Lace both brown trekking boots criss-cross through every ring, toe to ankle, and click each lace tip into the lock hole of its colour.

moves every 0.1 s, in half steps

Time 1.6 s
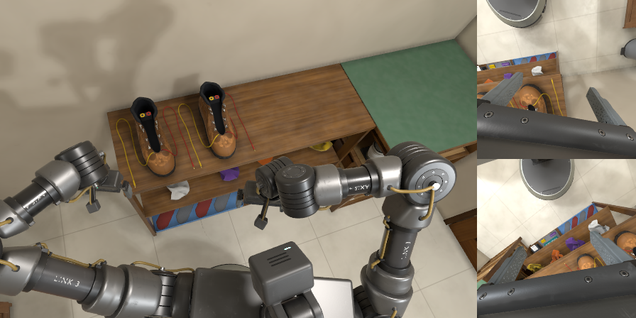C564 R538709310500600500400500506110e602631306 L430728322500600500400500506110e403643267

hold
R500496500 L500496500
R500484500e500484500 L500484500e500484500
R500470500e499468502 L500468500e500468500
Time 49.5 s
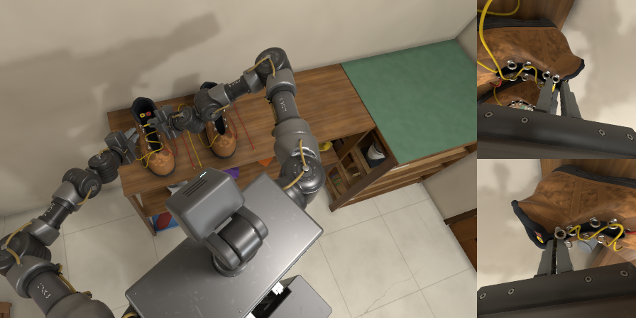C564 R445757400427562529541573445004e547684410 L434755389523546586461423551015e390713274

hold
hold
R500500500
hold
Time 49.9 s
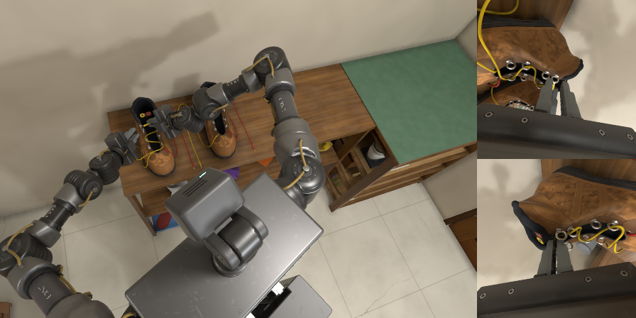C564 R445757401428563529542573446004e546683410 L434755389521544587460423549015e390713273

R499502499
R496502499499500501500
R494502497
R494502497500498503500 L501500501
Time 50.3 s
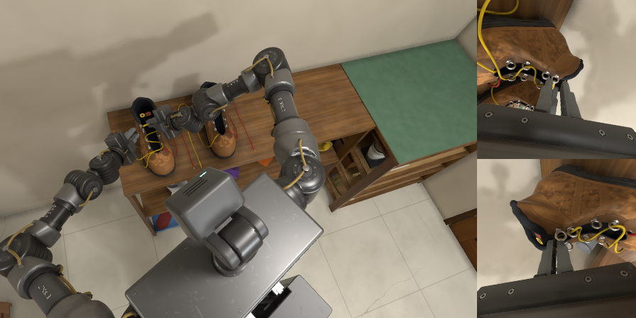C564 R444758401427563528542573446004e546684410 L434755390521544587460423549015e390713273

R490504496503494506500 L499508510
R486504498506490511500 L499514518
R486504498506490511500 L500514520
R489502497504492507500 L499512516
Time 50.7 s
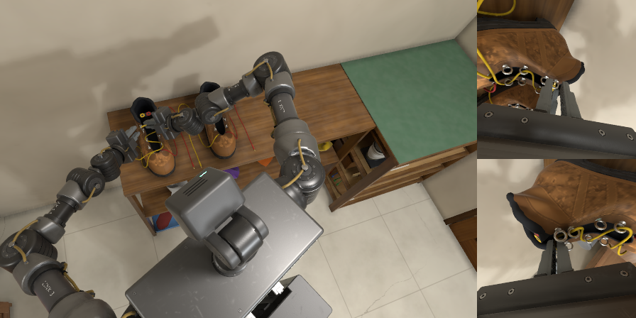C564 R441759400422557526540577451004e547688409 L433758393521544587460423549015e392714276

R489502495503492506500 L497510511
R488502492503494506500 L499508510
R493500496502496504500 L502508510
L504508510
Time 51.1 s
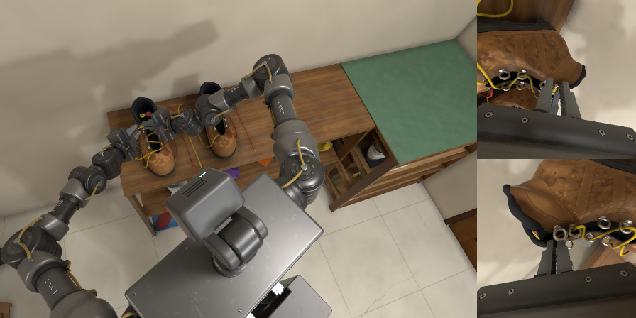C564 R439759399419554524540579454004e547690409 L434760395521544587460423549015e394715278

L503506508
L503502506
hold
hold
L499498499500500500486
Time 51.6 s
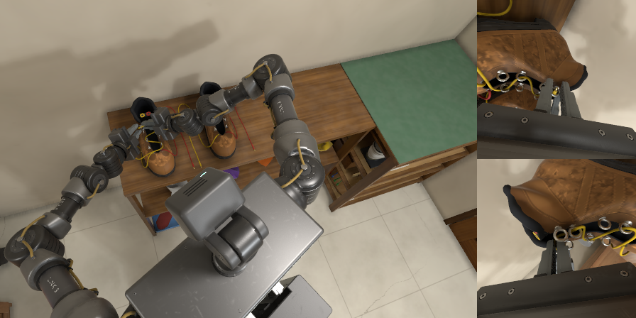C564 R439759399419554523540579454004e547690409 L434760397521544587460423549015e395715279

hold
L500500500
hold
R500500500500500500510
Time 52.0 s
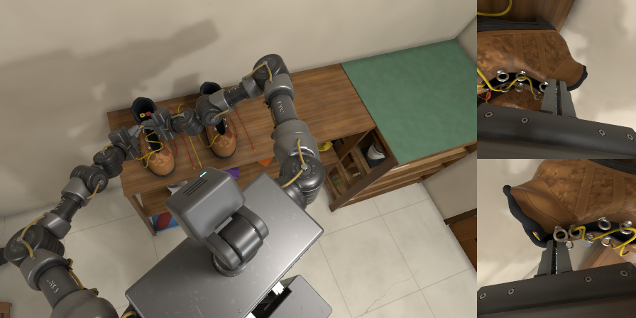C564 R439759399419554523540579454004e547690409 L434760397521544587460423549005e395715279

R500500500500500500508
hold
hold
hold
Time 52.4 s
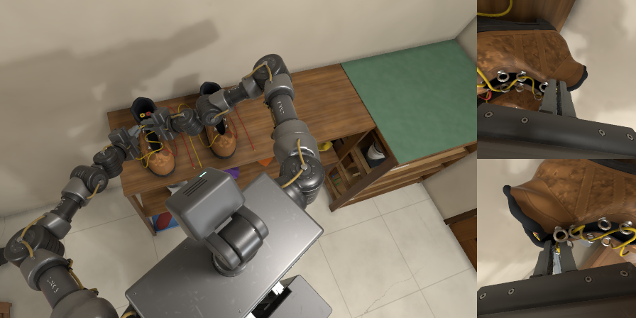C564 R439759399419554523540579454012e547690409 L434760396521544587460423549005e395715279

L494500497
L489500495
L483500492497502506500
L481498491495502511500
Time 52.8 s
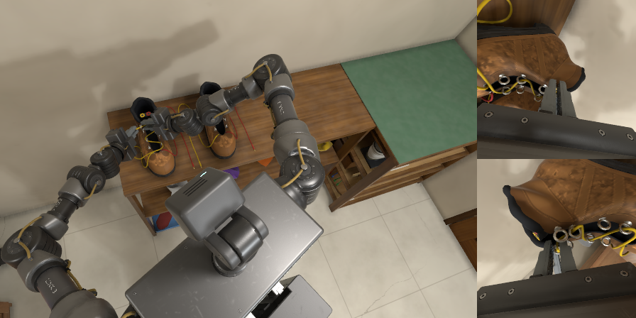C564 R439759399419554523540579454012e547690409 L432760396521545587461422550005e394715278

L478498488493502513500
L476496488495502514500e482470499
L473496488495504514500e482468499
R503496497 L471492487493504513500e483470498
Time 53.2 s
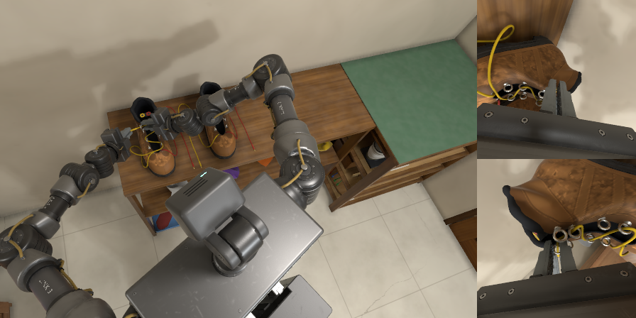C564 R439759399419554523540579454012e547690409 L426760393518552584471421554005e391709278

R508490488 L466480481493504510500
R516482480500500500508 L461464477496502507500
R519478477 L466450478500502503500
R521478478e511486503 L471442481
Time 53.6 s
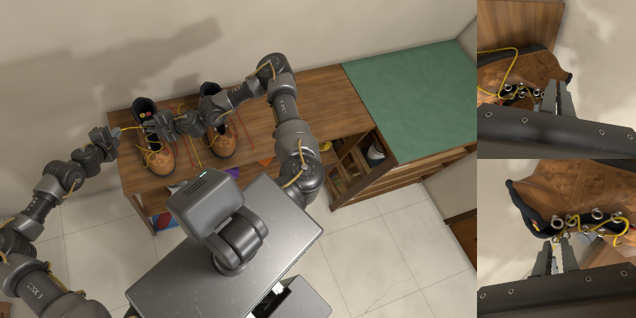C564 R442756396419554523540579454016e550689409 L420753389517554582476421557005e385702274

R521480478 L474440484500502500500
R519482480 L476444488500504500500
R514490488 L484464493
L494488497
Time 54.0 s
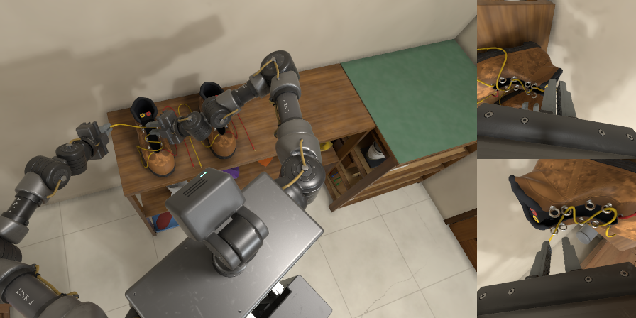C564 R446752392419554523540579454020e552686410 L415742386518554582477421557005e381695270

hold
R499500499
R500498500 L500494500
R506490503492496500500 L497458497497500500500
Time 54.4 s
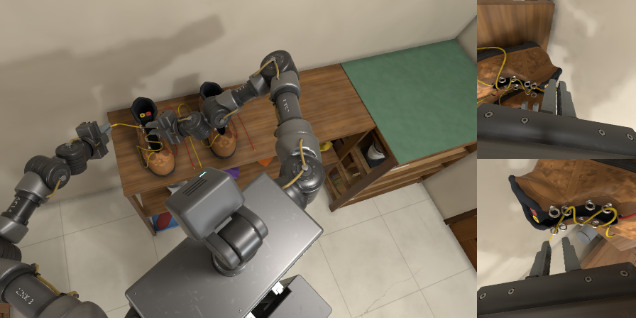C564 R446752392419554523540579453020e552686410 L415741386518554582477421557005e381695270

R514484505483492500500 L493422496496502502500
R519480507479490499500 L493402496494502503500e487418505
R517478508476490499500 L491400495493502502500e492418506
R516478510476488499500 L486400492493502502500e493424499
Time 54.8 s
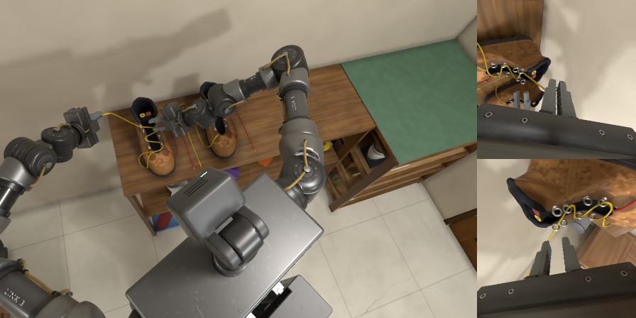C564 R450748394418557508544570444020e559681411 L413721385519558580479423561005e379681271

R517476511476488499500 L480400489496502502500
R519476509473488499500 L478400488497502503500
R520474508473488499500 L478400488497502503500
R520472508473488499500 L478396488497502503500
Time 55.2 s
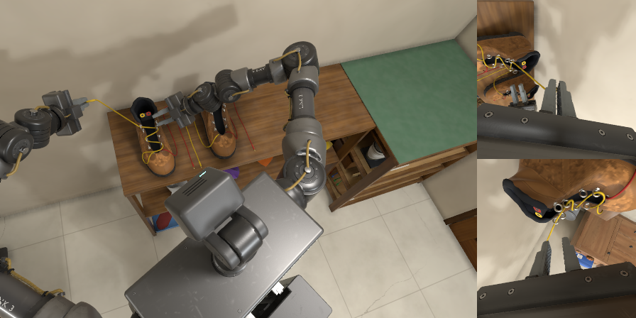C564 R454743396419557490549559436020e566676410 L408699383519560578481424562005e378666270

R521474509473488499500 L480396489497502503500e508420494
R521474509473488499500 L478398488497502503500
R520474508473486499500 L478400488497502503500
R519470509473486499500 L478398488497502503500
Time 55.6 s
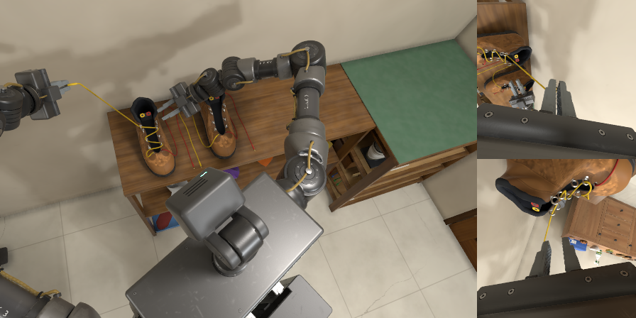C564 R458737398421554471556545430020e571674410 L404678380518562576483425564005e380650268

R519474509476488499500 L480406489497502503500
R513484504484494499500 L487440493
L497478497
hold
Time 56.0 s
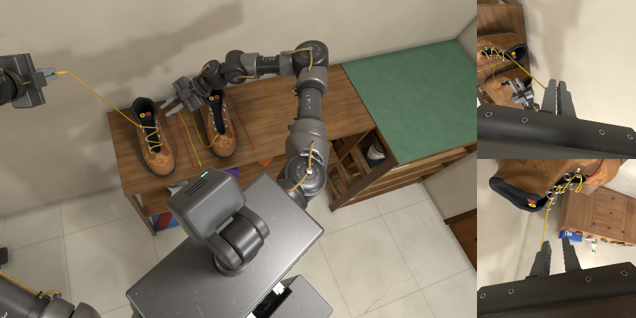C564 R461734399422551463559538429020e573674409 L402667379518563576485426565005e383642268

R497500500
hold
hold
hold
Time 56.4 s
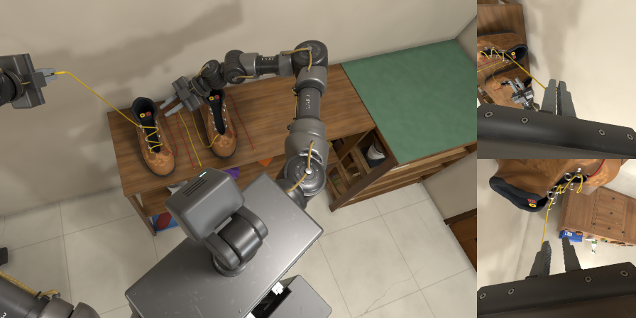C564 R460734399422551463559538429020e573674409 L401667379518563576485426565005e383642268

L500498500
L496494499
L494490497
L496488496
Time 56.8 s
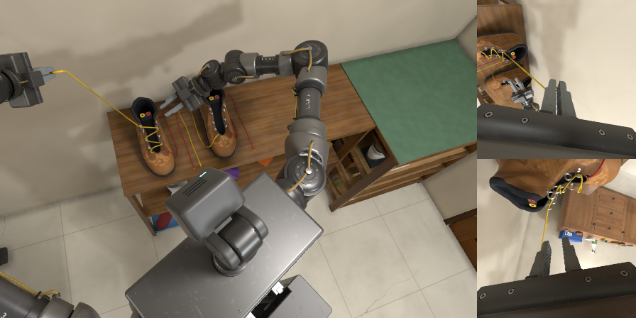C564 R460734399422551463559538429020e573674409 L401666379518563576485426565005e383641268

L497488497
L497488497
L497490497
L496490496
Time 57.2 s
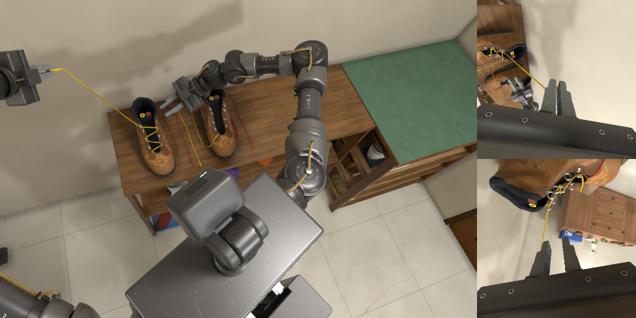C564 R460734399422551463559538429020e573674409 L400664379518563576485426565005e383640267

L494488497
L494488497
L497490497
hold
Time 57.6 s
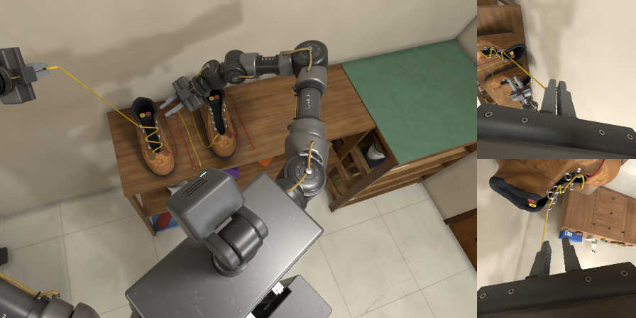C564 R460734399422551463559538429020e573674409 L399662378518563576485426565005e384638267

hold
L499498499
hold
R496498499500498500500 L500506500498498496500
R480492500497498500500 L506532508498494484500
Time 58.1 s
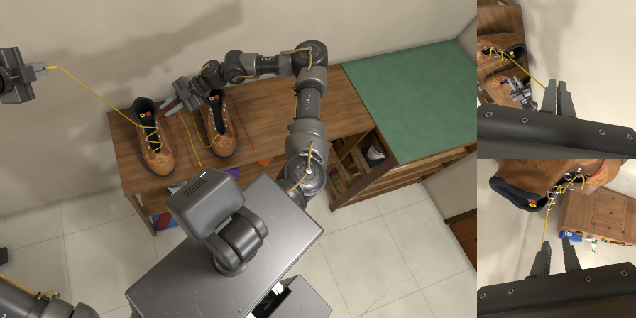C564 R460734399423551463559538429020e572674410 L399662378518563576483426565005e384639267

R465486499492496500500e462492508 L510560515497492472500
R455484501490496499500 L509574520498492465500
R453484503490496499500 L508574521498492465500
R456482500492496500500 L510574518498490465500
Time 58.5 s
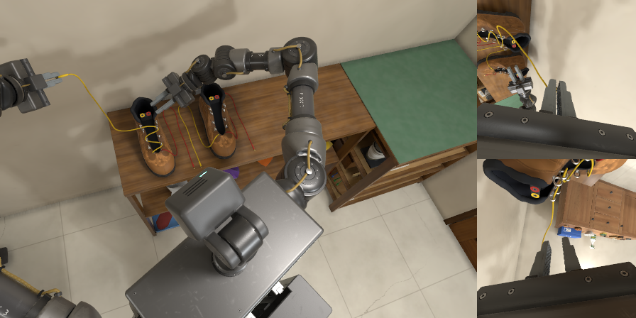C564 R451731399424549457561533428020e563673411 L401676382528559576463434565005e380652270

R460480498492496500500 L515570517498490465500
R459480500492496500500 L516572518498490465500e492574506
R458482501492496500500 L512572520498490465500e493572504
R456482500492496500500 L509572520498490465500
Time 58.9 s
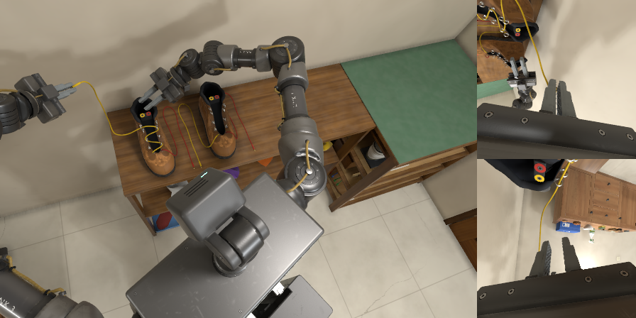C564 R443727399425546452564529428020e554673411 L404691386537552577443448563005e379667271

R456482500490496499500 L512572520498494465500
R456482500490496499500 L522574521499502466500
R455480501492496500500 L532578522501508467500
R455480501492496500500 L536580523502510466500
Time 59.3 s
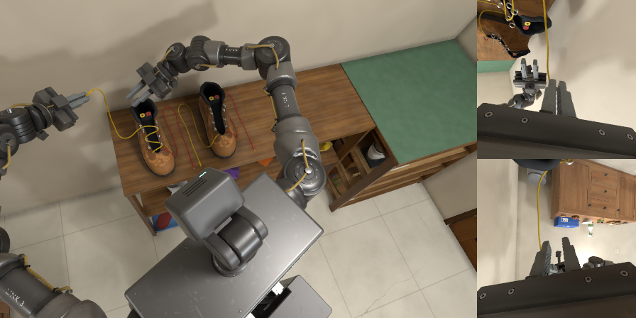C564 R433723399427543446566523429020e543674410 L408707391549542576432465564005e381683275

R452480501489496500500 L533580523502512466500
R452480501489496500500 L532580522499512466500
R456482500492496500500 L530574521499512469500
R475488501 L519542512501506482500
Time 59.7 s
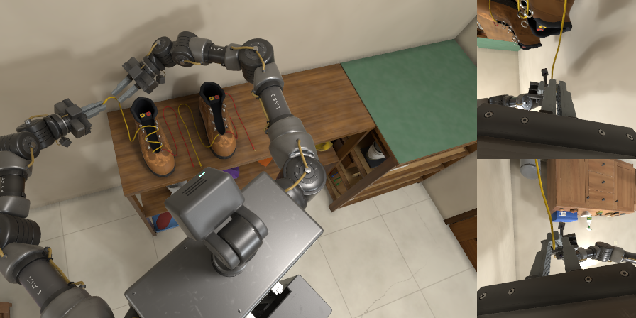C564 R423719400429539441569518429020e532675408 L415724395564528571431482570005e390696283

hold
R503498497500500500500
hold
hold
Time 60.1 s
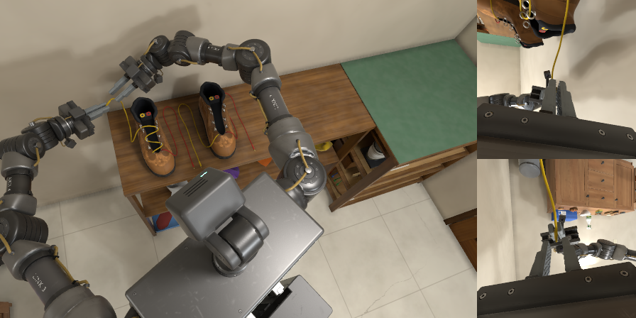C564 R422718400429538440569517430020e531675407 L416726396566526571431483570005e391697284

hold
R497502503 L499502501
hold
R500500500
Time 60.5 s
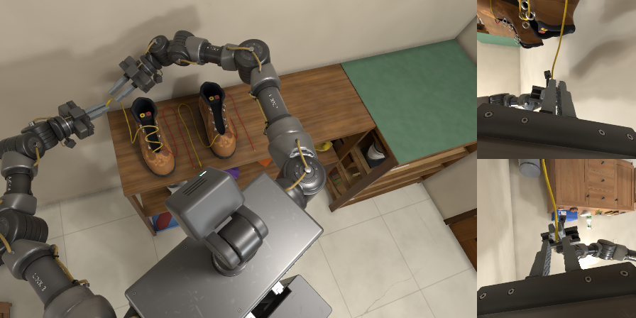C564 R422719400429538440569517430020e530675407 L416726396566526571431483570005e391697285

hold
hold
R499500499
R490508490499500501500
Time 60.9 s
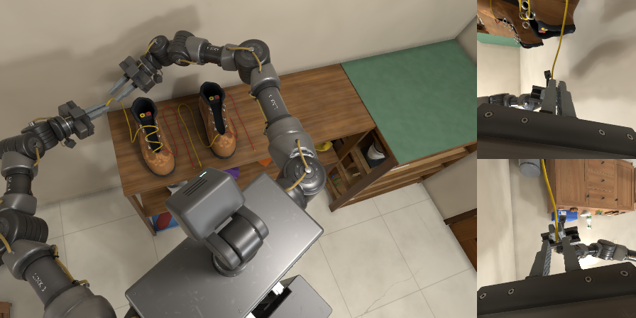C564 R422719400429538441569517430020e530675407 L416726396566526571431483570005e391697285

R481514482
R481514482
R486508489499500499500
R491506492
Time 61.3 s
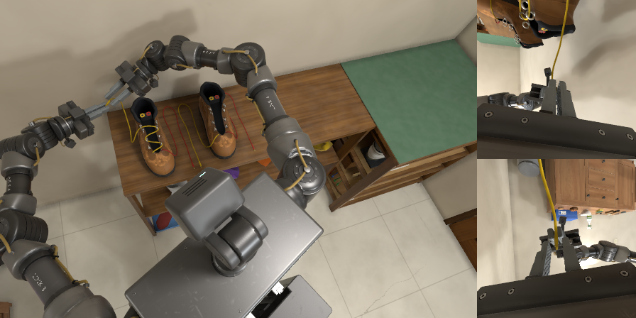C564 R418721397429537440569517429020e527678406 L416726396566526571431483570005e391697285

hold
hold
R500498500501500501480
hold
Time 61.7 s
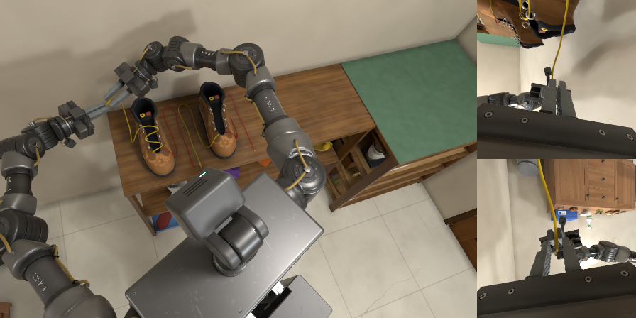C564 R418722396429537440569517429020e526678406 L416726396566526571431483570005e391697285

hold
R500500500
hold
hold
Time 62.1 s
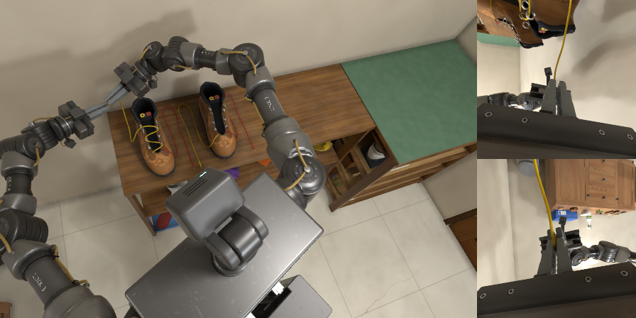C564 R417722396429537440569517430004e526678406 L416726396566526571431483570005e391697285

L500500500500500500510
hold
hold
hold
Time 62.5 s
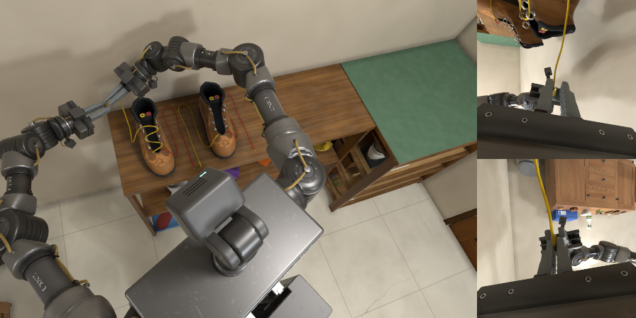C564 R417722396429537440569517430004e526678406 L416726396566526571431483570015e391697285

L499500499
L491504492
R503500500499502499500 L483510483
R506506503498510490500 L484512485497500503500
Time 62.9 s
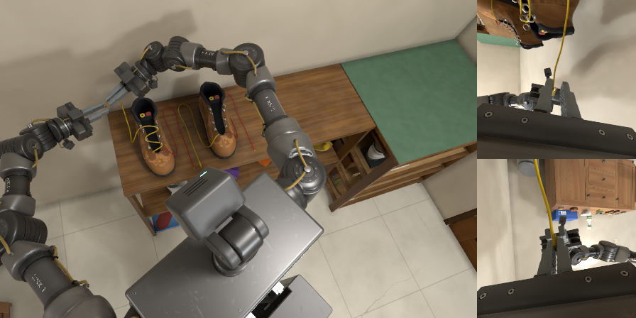C564 R418722397429537440568517429004e527678406 L414727394565526571431483570015e390698283

R513512507501520482500 L493508490496502507500
R519514509502526477500 L501504493493502510500
R523516511504528476500 L501504493493500510500
R520516508504528476500e524470509 L501504493493500510500
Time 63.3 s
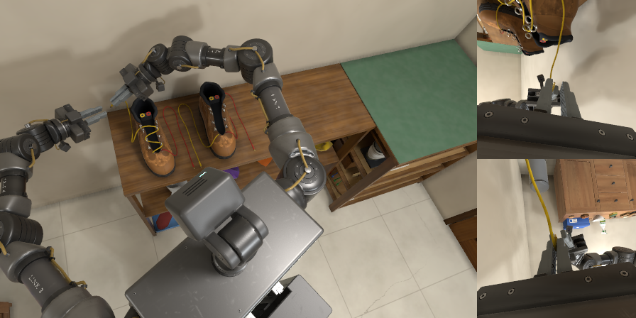C564 R420724398427547451559509420004e533674408 L413729393564532569432482571015e389695283

R519516507502528474500 L498506493495500509500
R517516508502526474500 L497506492493502507500
R520516511502526477500 L497506492492502509500
R521516509502526477500 L498504493493500510500
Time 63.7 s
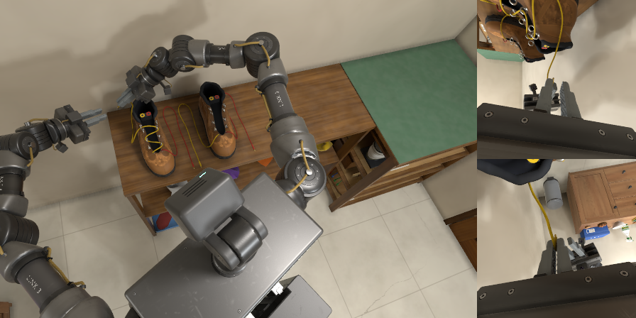C564 R425728400428563469540500408004e536669409 L413730391562541567434482573015e388693283

R521516509501526476500 L501504493493500510500
R519518509502526474500 L506504494493500510500
R516524510504528476500 L506502497492500512500
R514526511504528476500 L506502497490502513500
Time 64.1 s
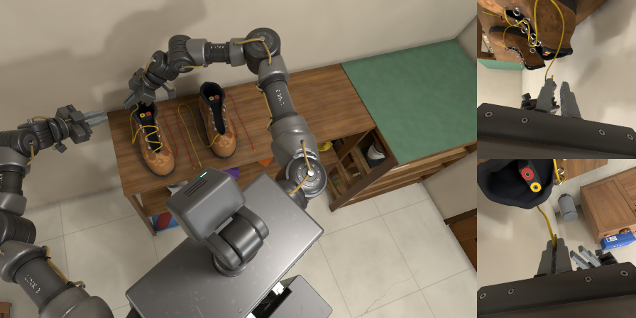C564 R429732402435574482523497403004e535665408 L413731390559548565435481574015e388690283

R517526511501526476500 L508500497489502514500
R519526512501526476500e469480489 L510502498489500514500
R519526512502528474500 L510502498490500513500
R519524509504528476500 L508502497490502513500
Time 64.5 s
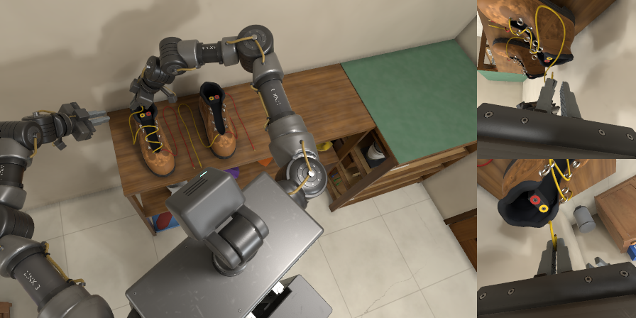C564 R432738405447584495502495400004e529661406 L415731390554558561438480575015e389685285

R517526508504526476500 L507502496490502513500
R519524509501526476500 L506500497490500513500
R517524508502526477500 L508502497490500513500
R511522505502516486500 L506500500495502509500
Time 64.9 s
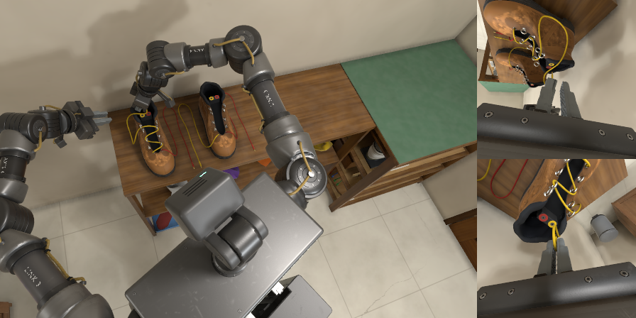C564 R436743407462592505482498402004e520660403 L416732389549567556440479577015e390680288

R504522501 L501500499497500503500
R501522501499500499500
R500520500
R500512500
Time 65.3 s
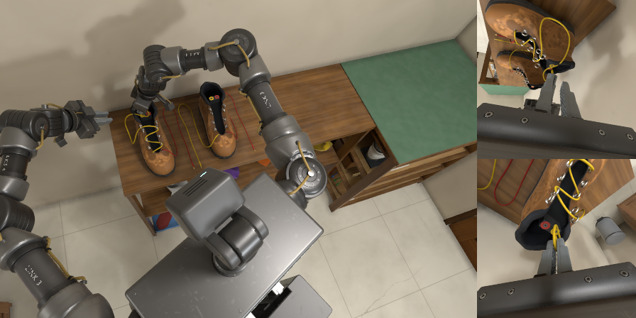C564 R437748407467594507478500403004e519663402 L417732389547569554441479578015e391679289

R500504500
hold
hold
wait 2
R501498499 L501500499
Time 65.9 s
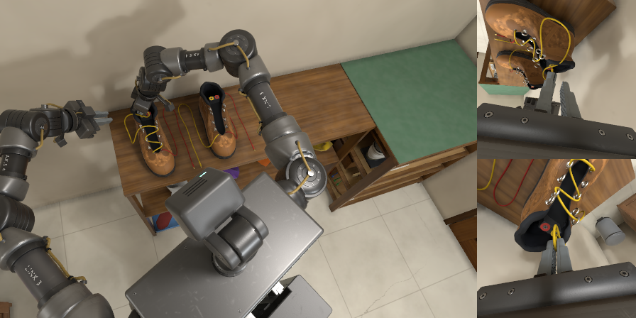C564 R437749407467594507478500403004e519663402 L417732389547569554441479578015e391679289

hold
hold
R501498499
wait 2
R499502499
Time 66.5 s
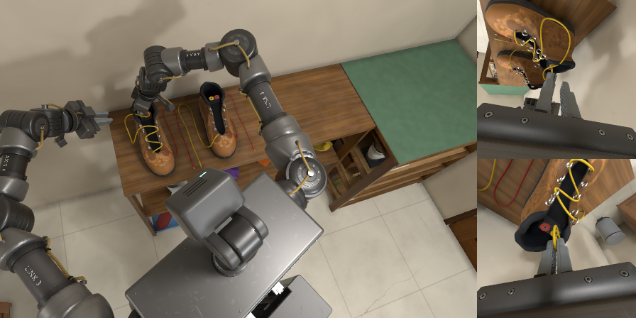C564 R437749407467594507478499403004e519663403 L417732389547569554441479578015e391680288

hold
R500504500
R500504500
R500506500
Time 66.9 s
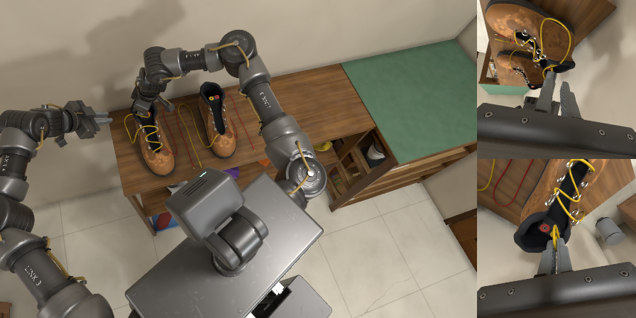C564 R437749407467594507478500403004e519663402 L417732389547569554441479578015e391680288

R500508500
R500510500
R500512500
R500516500
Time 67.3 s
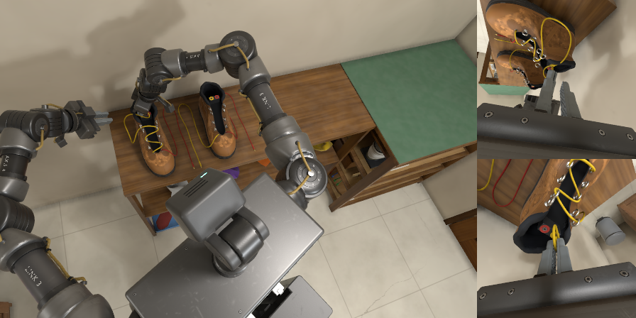C564 R437750407466594507478500403004e518664403 L417731388547569554441479578015e391680288

R500520500
R500526500
R500530500e496510499
R499502501499500499500
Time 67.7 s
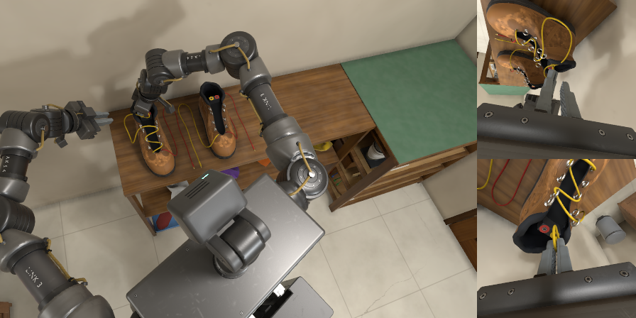C564 R437750407465593508478500403005e519664403 L417731388547569555441479578015e391680288

hold
R499502501
hold
hold
